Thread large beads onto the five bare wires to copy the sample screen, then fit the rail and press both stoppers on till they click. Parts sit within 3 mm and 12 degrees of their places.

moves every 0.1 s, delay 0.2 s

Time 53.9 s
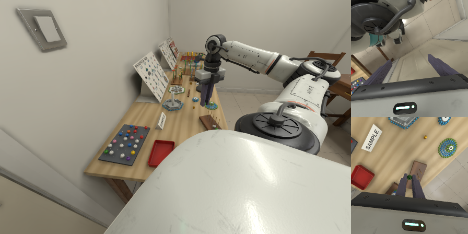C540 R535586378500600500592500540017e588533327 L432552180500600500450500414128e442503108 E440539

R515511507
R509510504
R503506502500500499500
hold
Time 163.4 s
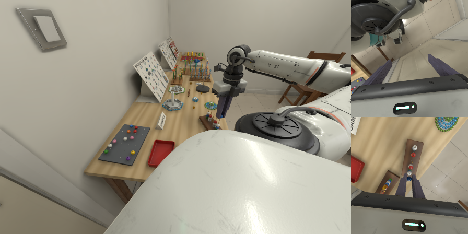C540 R549593360500600500595500532017e601530306 L432552180500600500450500414128e442503108 E440539

R500515500
R500519500
R500515500e502505498
R500509500
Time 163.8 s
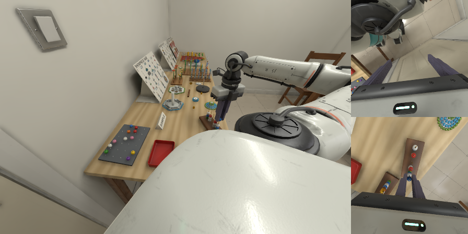C540 R549598360500600500595500532017e601531306 L432552180500600500450500414128e442503108 E440539

R500505500
hold
hold
hold
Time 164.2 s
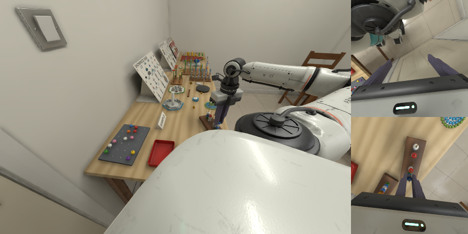C540 R549603360500600500595500533017e601532306 L432552180500600500450500414128e442503108 E440539

R500501500500500500507
hold
hold
hold
hold
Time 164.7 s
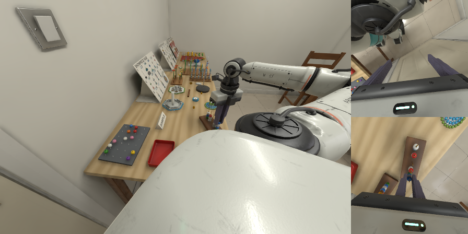C540 R549603360500600500595500533018e601531306 L432552180500600500450500414128e442503108 E440539

hold
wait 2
R500491500
R500481500
R498470499
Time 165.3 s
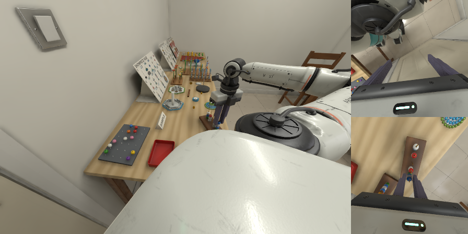C540 R549602360500600500595500533024e601531306 L432552180500600500450500414128e442503108 E440539

R494463499e498498505
R487472497499502500500
R478487494499505500500
R465498492499507500500
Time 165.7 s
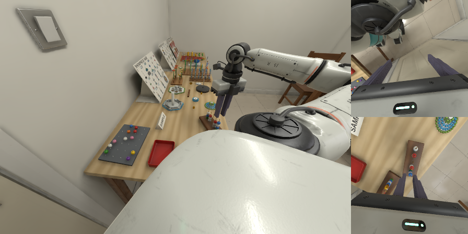C540 R547589360500600500595500532024e600531306 L432552180500600500450500414128e442503108 E440539

R454504489498509500500
R449508488498510500500
R448508488499510500500e475506536
R448508487499510501500e471509536
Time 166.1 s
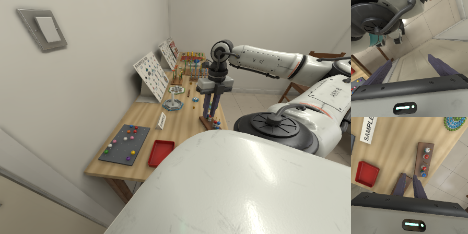C540 R530589356500600498598500520024e595530316 L432552180500600500450500414128e442503108 E440539

R447508488498510501500
R447508488498511501500
R447508488499511501500
R448508487499510501500
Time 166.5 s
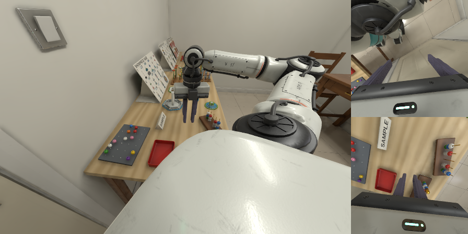C540 R507592350500600496600501505024e582532333 L432552180500600500450500414128e442503108 E440539

R448508488498510501500
R448508488498510500500
R448508488499510500500
R447508488499510501500e450510513
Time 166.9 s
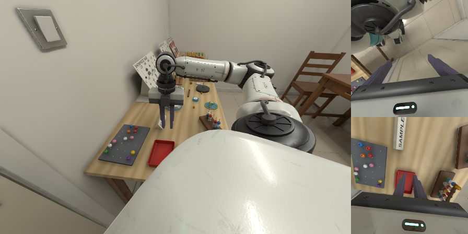C540 R483596345498600494599501489024e562539346 L432552180500600500450500414128e442503108 E440539

R448508488499510501500e450509508
R447507488499510501500e449511504
R447508487499511501500e449511500
R448508488499511501500e453508497
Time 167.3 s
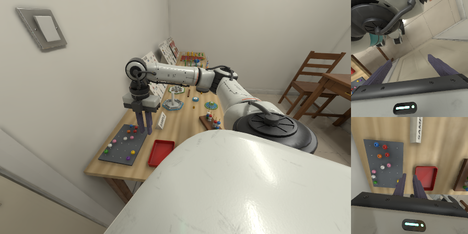C540 R460599339497600492596500473024e538545353 L432552180500600500450500414128e442503108 E440539

R448508489499510501500
R448508489499510501500
R451507489499510501500
R461508492500509502500
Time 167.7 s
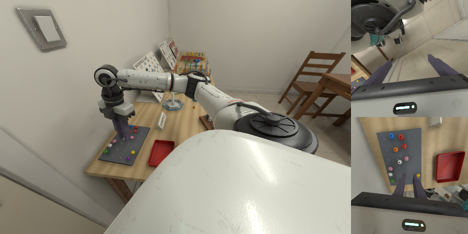C540 R436603334496599490591499458024e515549351 L432552180500600500450500414128e442503108 E440539

R471509494500507502500
R479514496500504501500
R484518497
R491514499
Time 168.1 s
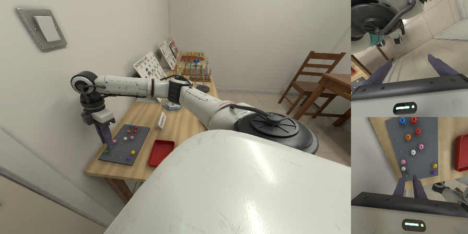C540 R420607330494599490585500447024e499551346 L432552180500600500450500414128e442503108 E440539

R498507500
R500503500
hold
hold
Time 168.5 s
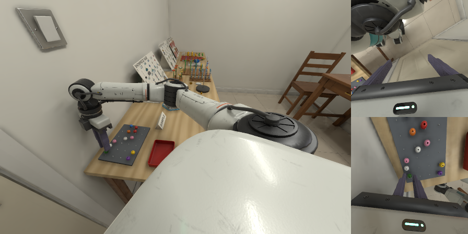C540 R417612329494599490585500447024e495553344 L432552180500600500450500414128e442503108 E440539

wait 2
R500503500
R500507500
R501511500
R501512500
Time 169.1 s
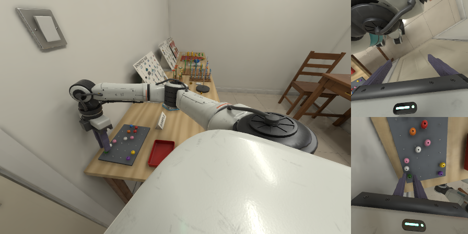C540 R417613329494599490585500447024e495553344 L432552180500600500450500414128e442503108 E440539

R500510501
R499506500
R500503499
hold
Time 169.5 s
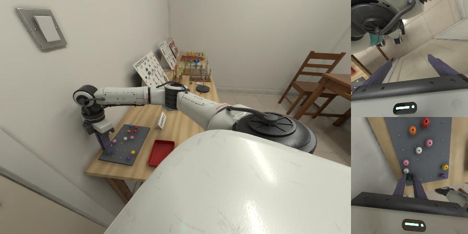C540 R417618330494599490585500447024e496555344 L432552180500600500450500414128e442503108 E440539

hold
R500500500500500500490
hold
hold
hold
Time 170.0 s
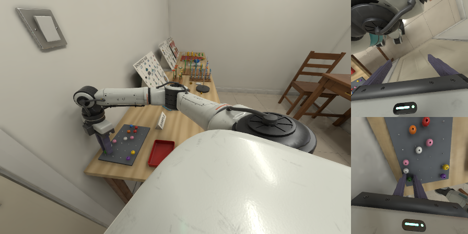C540 R417618329494599490585500447024e496556344 L432552180500600500450500414128e442503108 E440539

hold
hold
R500492500
R501482501
R505470502
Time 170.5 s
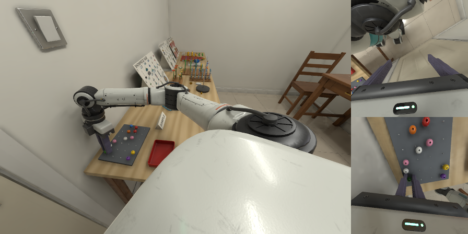C540 R417618329494599490585500447016e496556344 L432552180500600500450500414128e442503108 E440539

R511463504
R518470506500497500500
R525481508500494500500
R536488512499492500500
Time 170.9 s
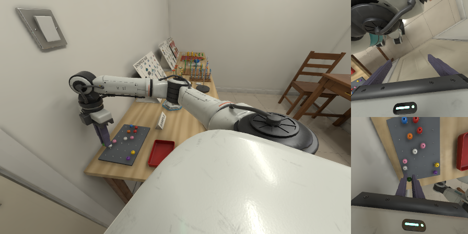C540 R420604331493599490585501447016e498551345 L432552180500600500450500414128e442503108 E440539

R545492515499490499500
R549494516500489499500
R550494516500490499500
R550494516499490499500
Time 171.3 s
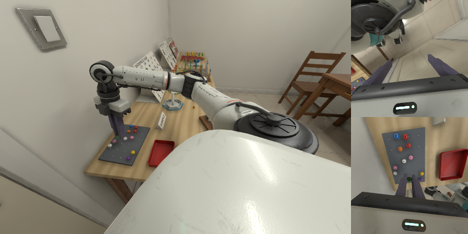C540 R437599336495599489591501459016e512549350 L432552180500600500450500414128e442503108 E440539

R550494516499490500500
R550494517500490500500
R550494517500490499500
R550494516500490499500
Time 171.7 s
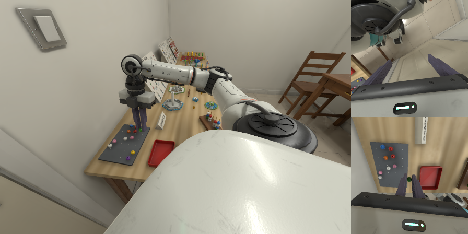C540 R460596344496599489596501474016e533546353 L432552180500600500450500414128e442503108 E440539

R550494516499490499500
R550494516499490499500
R550494517500490499500
R550494517500490500500
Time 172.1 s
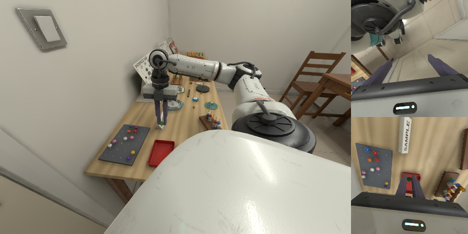C540 R482594351498599488599501489016e554541349 L432552180500600500450500414128e442503108 E440539

R549494516500490500500
R549494516500490499500
R550494517500490499500e529492478
R550494517500490500500
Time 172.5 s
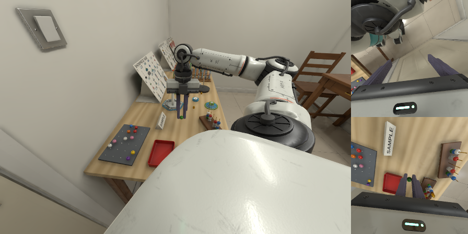C540 R505591358500599488600501505016e572535340 L432552180500600500450500414128e442503108 E440539

R550494517500490500500
R549494516500490499500
R546495515501490499500
R537497513501491499500
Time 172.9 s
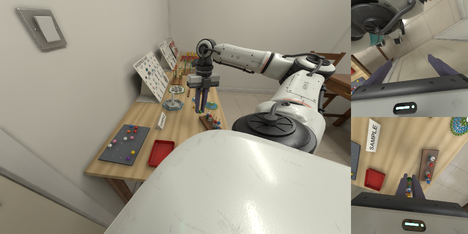C540 R527588366502599488598501520016e584531330 L432552180500600500450500414128e442503108 E440539

R528500510500493499500
R521506507500496499500e505493492
R517511506e504492493
R509510503
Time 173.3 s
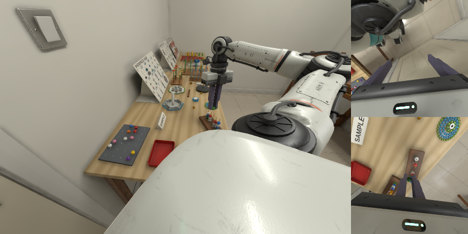C540 R543588371504599488595500532016e590529323 L432552180500600500450500414128e442503108 E440539

R502506501
R500503500
R500501500
hold
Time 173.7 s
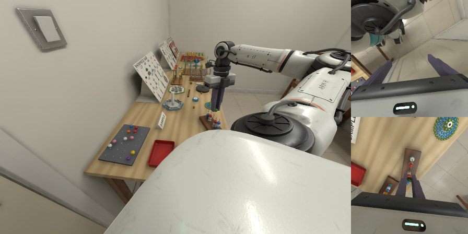C540 R546591372504599489595500532016e591527322 L432552180500600500450500414128e442503108 E440539

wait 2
R499505502
R499510505
R499512504
R499511502
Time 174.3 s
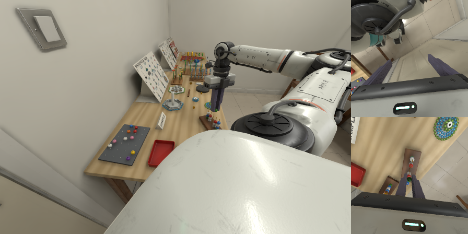C540 R546592372504599489595500532016e591527322 L432552180500600500450500414128e442503108 E440539

R500511500
R500513500
R500520500
R500527500
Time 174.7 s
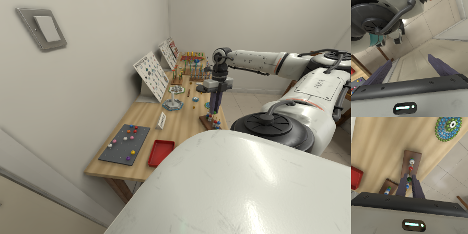C540 R546598373504599489595500532016e590527323 L432552180500600500450500414128e442503108 E440539

R500529500
R500527500e499504502
R500520500e499504502
R500512500e500503501
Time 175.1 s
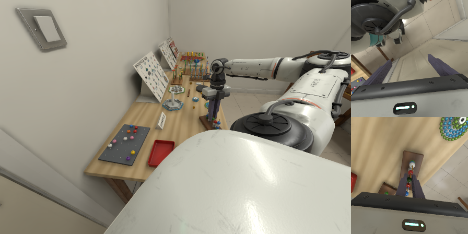C540 R546609373504599488595500532016e589527324 L432552180500600500450500414128e442503108 E440539

R500506500
hold
hold
hold
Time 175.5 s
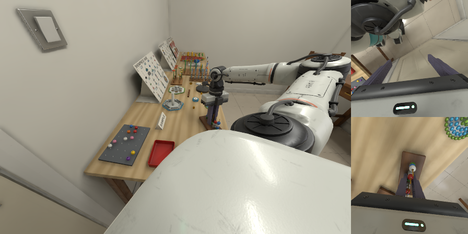C540 R546615373504599489595500532016e589529325 L432552180500600500450500414128e442503108 E440539

hold
R500500500500500500507
hold
hold
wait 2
